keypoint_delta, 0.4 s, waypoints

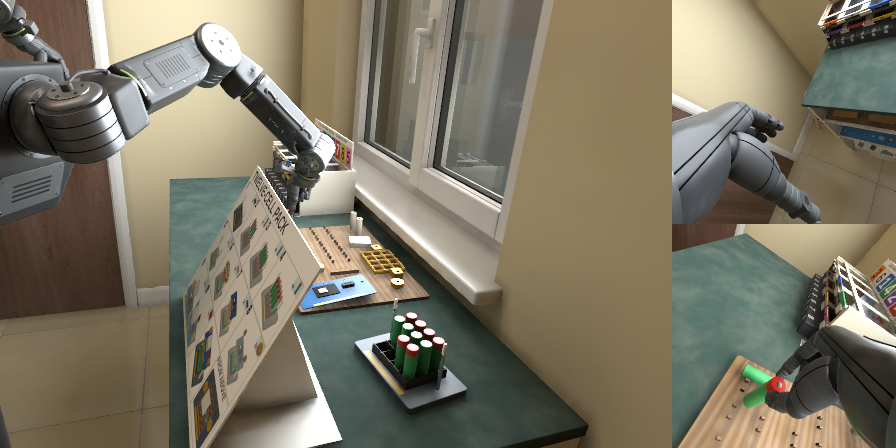R -92 414 1096, -17 98 -3, -21 -1 98, 7, tips 13 25 104, 13 52 106, 6 37 59, -9 34 53, -18 34 47. L -676 152 1160, 0 100 0, -28 0 -96, 81, tips 13 10 103, 18 -89 104, 3 -90 105, -11 -90 102, -24 -88 86. Base. Camera 500, 2 38 93, 100 -6 0

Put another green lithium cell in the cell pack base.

R510494502478496503482496489t500502500i500496498m500500500r500499501l500500500 L500500500501500500501500500 B500500501
